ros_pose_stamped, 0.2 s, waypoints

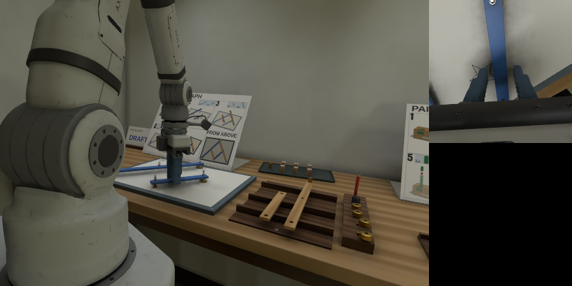R 355 190 815, 0 0 -100, -27 -96 0, 38. Camera -25 -360 1038, 68 71 -18, 73 -68 5
pose: {position: {x: 0.3548, y: 0.1899, z: 0.8155}, orientation: {x: 0.991, y: -0.135, z: -0.001, w: 0.002}}
gripper: {position: 0.0380}

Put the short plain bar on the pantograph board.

pose: {position: {x: 0.3549, y: 0.1900, z: 0.8155}, orientation: {x: 0.991, y: -0.131, z: 0.000, w: 0.002}}
